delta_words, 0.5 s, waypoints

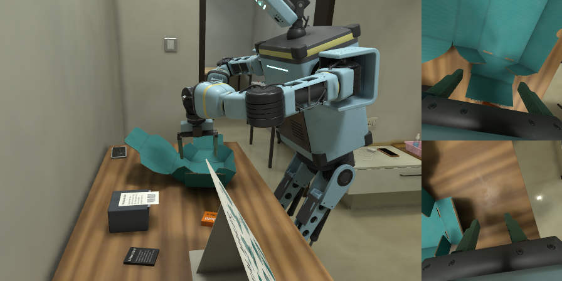R -9 456 1460, -16 99 -1, 0 1 100, 50. L -34 414 1047, 7 100 0, 99 -7 8, 110. Base. Camera 1333, 1 33 95, 100 -2 0

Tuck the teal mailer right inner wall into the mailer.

R down 1 away 2 tipleft 1 L left 4 down 12 away 9 cw 5
